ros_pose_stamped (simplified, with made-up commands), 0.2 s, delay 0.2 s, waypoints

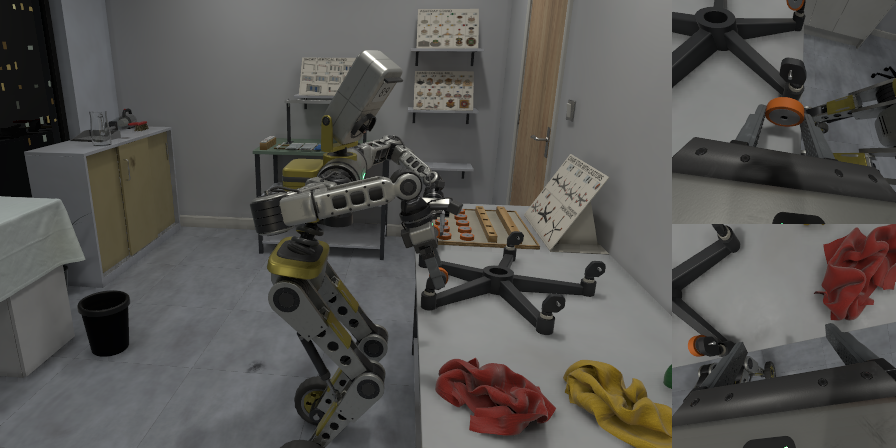R 317 -470 183, 38 0 -93, 0 -100 0, 110. L 334 102 86, -2 -80 -60, -100 4 -1, 49. Base. Camera 238 -1546 634, -13 94 -31, 99 14 0
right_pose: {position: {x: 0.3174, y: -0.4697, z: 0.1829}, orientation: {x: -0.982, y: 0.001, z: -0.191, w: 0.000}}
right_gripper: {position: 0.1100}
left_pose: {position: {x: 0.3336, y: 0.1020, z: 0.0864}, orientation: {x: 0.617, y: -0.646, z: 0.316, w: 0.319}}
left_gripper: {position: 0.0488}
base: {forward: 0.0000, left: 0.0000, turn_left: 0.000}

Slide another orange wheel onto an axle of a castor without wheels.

right_pose: {position: {x: 0.3179, y: -0.4687, z: 0.1828}, orientation: {x: -0.981, y: -0.002, z: -0.193, w: 0.001}}
left_pose: {position: {x: 0.3302, y: 0.0531, z: 0.0824}, orientation: {x: 0.612, y: -0.619, z: 0.346, w: 0.349}}
left_gripper: {position: 0.0393}
